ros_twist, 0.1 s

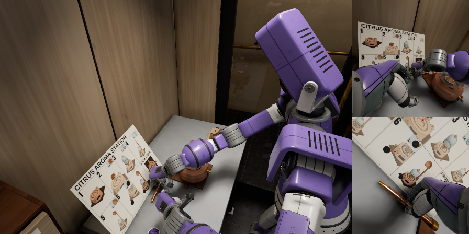R 553 87 877, 3 -20 -98, 100 10 1, 9, tips 15 35 124, 24 59 126, 6 60 124, -10 41 58. L 396 217 1013, -7 -71 -70, -100 9 0, 44, tips 15 -17 124, 24 -76 125, 6 -76 125, -10 -40 66. Base. Camera 139 681 1749, 37 -74 -55, -91 -41 -5

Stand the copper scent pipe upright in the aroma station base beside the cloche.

right_twist: {linear: {x: 0.000, y: -0.001, z: 0.030}, angular: {x: 0.00, y: 0.00, z: 0.00}}
right_gripper: {position: 0.000}
right_thumb: {thumb_x: 0.000, thumb_y: 0.000, thumb_z: 0.000}
right_index: {index_x: 0.000, index_y: 0.000, index_z: 0.000}
right_middle: {middle_x: 0.000, middle_y: 0.000, middle_z: 0.000}
right_ring: {ring_x: 0.000, ring_y: 0.000, ring_z: 0.000}
left_twist: {linear: {x: 0.000, y: 0.000, z: 0.000}, angular: {x: 0.00, y: 0.00, z: 0.00}}
left_gripper: {position: 0.044}
left_thumb: {thumb_x: 0.000, thumb_y: 0.000, thumb_z: 0.000}
left_index: {index_x: 0.000, index_y: 0.000, index_z: 0.000}
left_middle: {middle_x: 0.000, middle_y: 0.000, middle_z: 0.000}
left_ring: {ring_x: 0.000, ring_y: 0.000, ring_z: 0.000}
cmd_vel: {linear: {x: 0.000, y: 0.000}, angular: {z: 0.00}}
